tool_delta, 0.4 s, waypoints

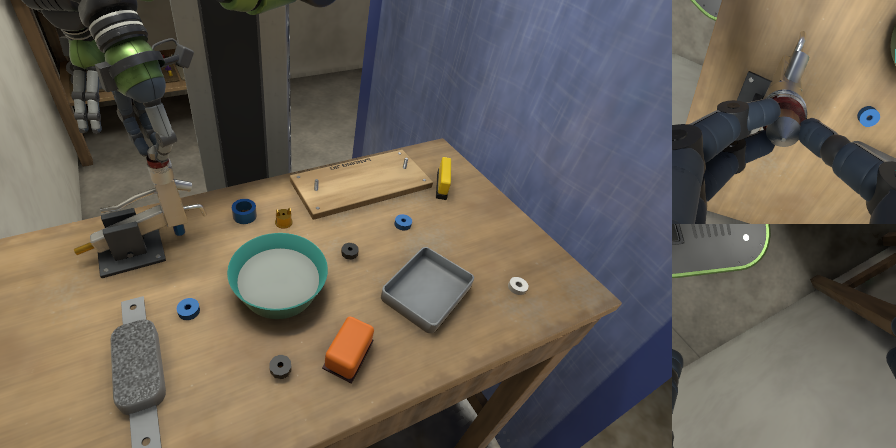R -424 457 755, 0 98 -18, 3 -18 -98, 126, tips 0 -75 146, 12 74 147, -12 74 147. L -240 372 522, -1 100 0, 71 1 -71, 12, tips 0 17 144, 12 -11 146, -12 -13 146. Camera 563, 4 70 71, 100 -6 0

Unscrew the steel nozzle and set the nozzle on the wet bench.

R500500500i500500500m500500500 L499500499499501499505t500503500i500497500m500497500
